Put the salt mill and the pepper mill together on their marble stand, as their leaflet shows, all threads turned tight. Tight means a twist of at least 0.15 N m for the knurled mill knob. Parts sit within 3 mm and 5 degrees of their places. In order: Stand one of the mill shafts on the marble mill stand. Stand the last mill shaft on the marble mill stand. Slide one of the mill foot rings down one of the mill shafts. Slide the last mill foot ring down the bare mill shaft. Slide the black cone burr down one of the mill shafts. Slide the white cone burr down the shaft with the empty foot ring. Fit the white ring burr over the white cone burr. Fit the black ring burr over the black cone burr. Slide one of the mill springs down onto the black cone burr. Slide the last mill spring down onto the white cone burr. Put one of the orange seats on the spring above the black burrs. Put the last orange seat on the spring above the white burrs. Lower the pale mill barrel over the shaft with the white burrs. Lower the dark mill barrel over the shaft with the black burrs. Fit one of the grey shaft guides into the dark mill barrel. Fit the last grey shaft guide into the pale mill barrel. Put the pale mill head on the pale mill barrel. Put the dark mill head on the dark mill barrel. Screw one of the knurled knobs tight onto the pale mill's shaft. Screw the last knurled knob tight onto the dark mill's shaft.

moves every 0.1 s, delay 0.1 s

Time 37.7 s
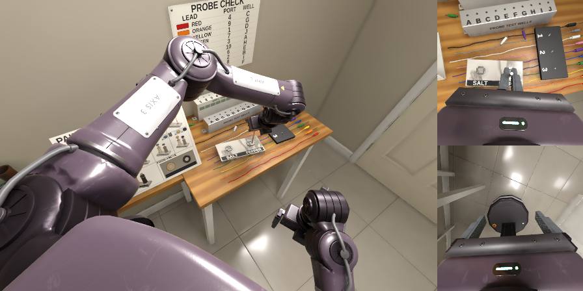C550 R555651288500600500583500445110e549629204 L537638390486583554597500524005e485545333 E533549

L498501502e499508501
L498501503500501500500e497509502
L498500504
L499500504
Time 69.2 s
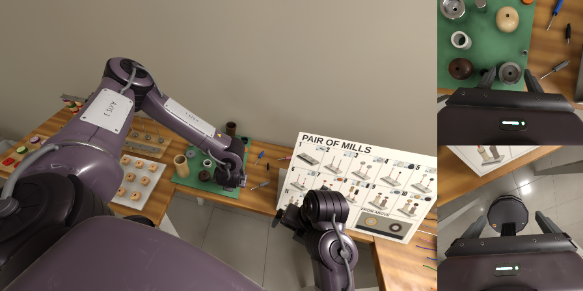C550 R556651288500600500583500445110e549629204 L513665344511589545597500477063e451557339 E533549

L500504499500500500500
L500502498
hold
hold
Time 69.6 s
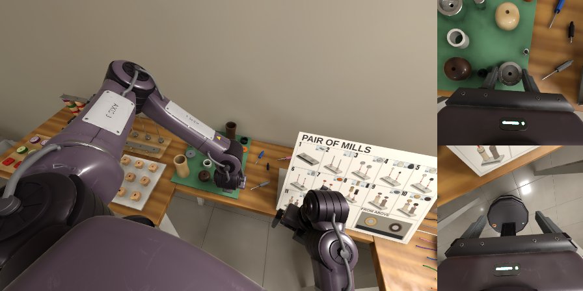C550 R556651288500600500583500445110e549629204 L513666344511589545597500477051e451558339 E533549

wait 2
L500493499
L500485499
L501473502
L503464505
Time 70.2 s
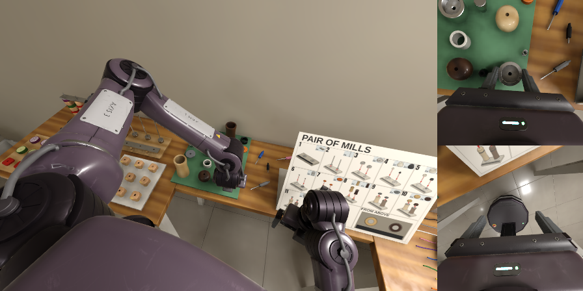C550 R556651288500600500583500445110e549629204 L513662344511589544597500477051e449555339 E533549

L507458511
L510455517e498476499
L511454520e499475498
L511453520
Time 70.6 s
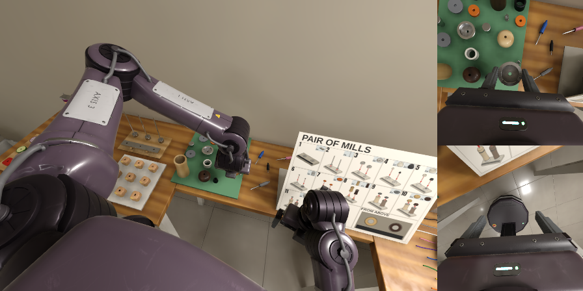C550 R556651288500600500583500445110e549629204 L516644350511589544597500477051e446545339 E533549

L511453519500499500500
L510454519
L511454519e504475495
L511454519e507470493
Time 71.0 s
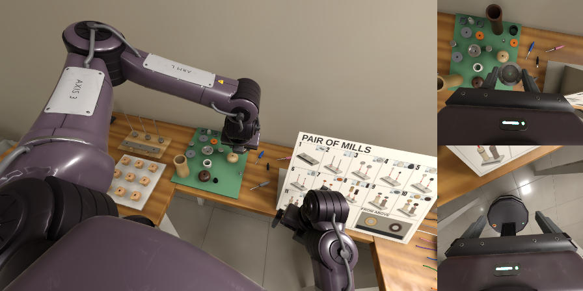C550 R556651288500600500583500445110e549629204 L521624359510589544598500478051e445535337 E533549

L511453519e507473493
L510454519e508472491
L509458518500499500500e510475491
L509463515e510479492
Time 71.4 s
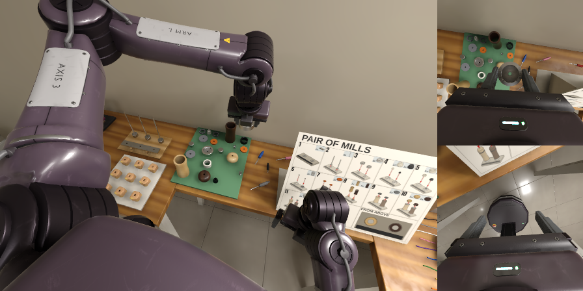C550 R556651288500600500583500445110e549629204 L525603368510589544598500478051e448523333 E533549

L507472510e510482492
L505480507501500500500e507487494
L502487504
L501493502
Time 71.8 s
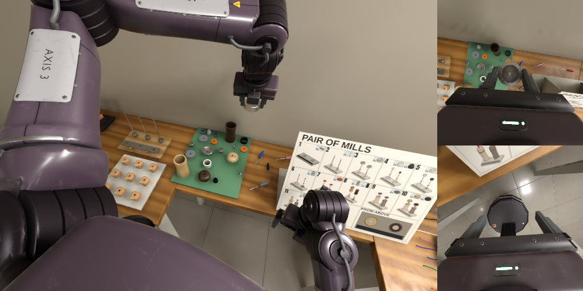C550 R556651288500600500583500445110e549629204 L528593373510589544598500479051e450517330 E533549

L501497500
hold
hold
hold
B501497494
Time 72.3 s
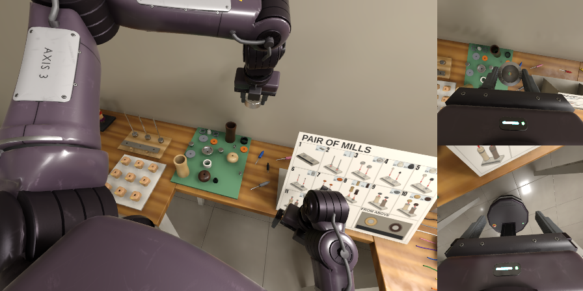C550 R556651288500600500583500445110e549629204 L528592374510589544598500479051e450517330 E533549

B504491484
L502498498 B506484473
B509478463
L504499497 B511473454
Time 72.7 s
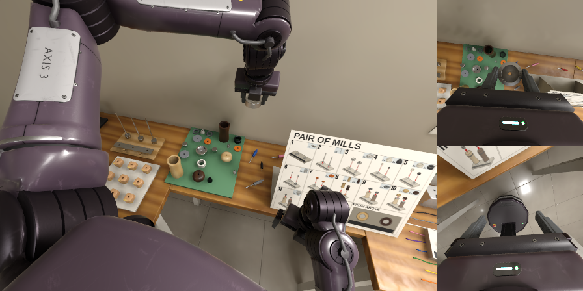C550 R557651288500600500583499445110e552629202 L529592374510589544598499479051e456517330 E533549

B512468445
B513463438
B514460432
B515458427
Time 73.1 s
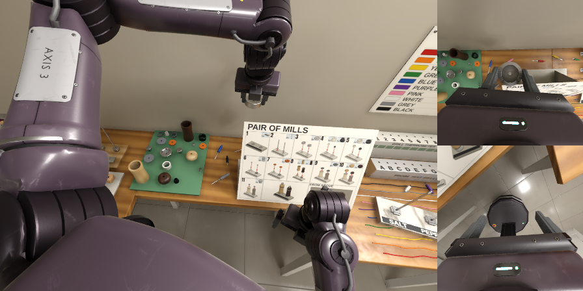C550 R556651288500600500583500445110e552629201 L528592373510589544598500479051e456517330 E533549

B515456423
B516454422
B516454423
B516456425
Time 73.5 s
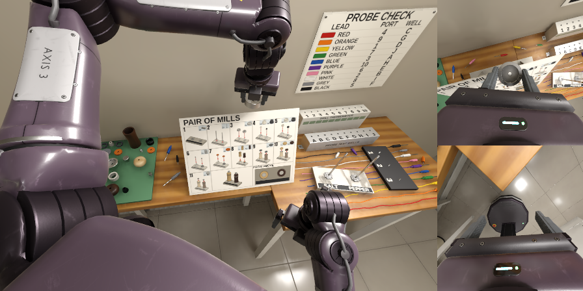C550 R556651288500600500583500445110e551629201 L528592373510589544598500479051e456517330 E533549

B515458428
B514461433
B512465440
B511470447
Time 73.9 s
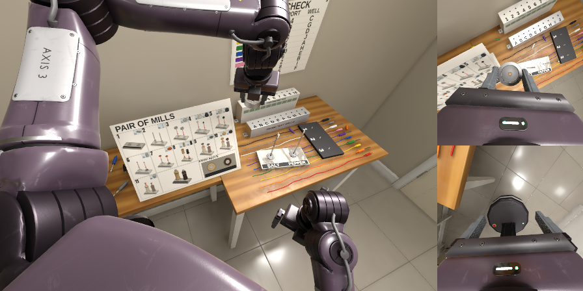C550 R555651288500600500583500445110e550629202 L528592373510589544598500479051e453517330 E533549

B510475455
B508480466
B505486476
B503493487
